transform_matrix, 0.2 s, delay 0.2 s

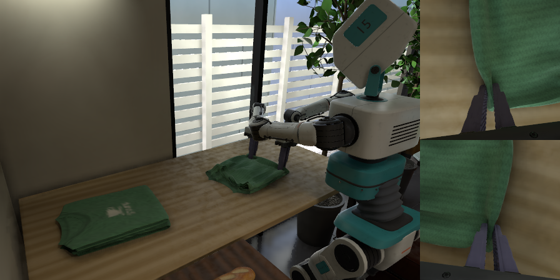R 400 76 22, -3 16 -99, 20 -97 -17, 11. L 585 113 19, -2 11 -99, -21 97 11, 12. Base. Camera -528 1028 658, 81 -47 -36, -51 -86 0
right matrix: 0.980 0.198 -0.027 0.400 0.200 -0.966 0.163 0.076 0.006 -0.165 -0.986 0.022; gripper: 0.011
left matrix: -0.979 -0.205 -0.018 0.585 -0.206 0.972 0.113 0.113 -0.005 0.114 -0.993 0.019; gripper: 0.012
base: 0.000 0.000 0.000

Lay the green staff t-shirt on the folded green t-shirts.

right matrix: 0.980 0.197 -0.035 0.399 0.200 -0.967 0.160 0.082 -0.003 -0.164 -0.987 0.021; gripper: 0.005
left matrix: -0.979 -0.202 -0.031 0.583 -0.204 0.972 0.115 0.121 0.007 0.119 -0.993 0.012; gripper: 0.006
base: 0.000 0.000 0.001
